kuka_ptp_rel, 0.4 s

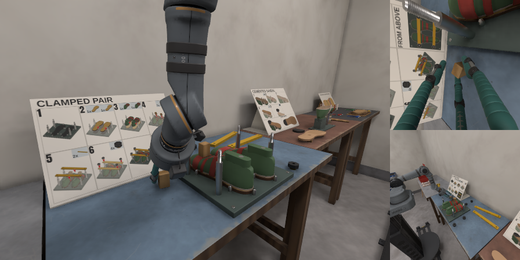R joints -85 83 72 102 29 -43 -142, 609 117 39, 65 -17 -74, -57 -75 -34, 49. Torso joints 833. Base. Camera 149 352 311, 76 -60 -26, -62 -79 0

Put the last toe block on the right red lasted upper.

GRIP(26.6)
